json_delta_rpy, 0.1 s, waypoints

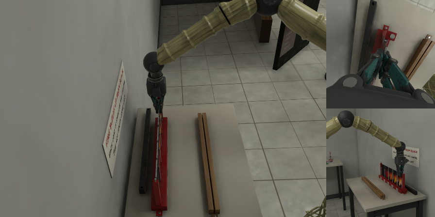R 927 -188 149, -1 1 -100, -97 -24 1, 3. Base. Camera 578 829 1009, 24 -74 -63, -96 -25 -7

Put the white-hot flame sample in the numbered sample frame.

{"arm": {"position": {"x": -0.2, "y": -0.3, "z": -5.0}, "rotation": {"roll": 0.2, "pitch": -0.5, "yaw": 0.0}, "grip": 0.00}, "base": {"forward": 0.4, "left": 0.0, "turn_left": 0.0}}
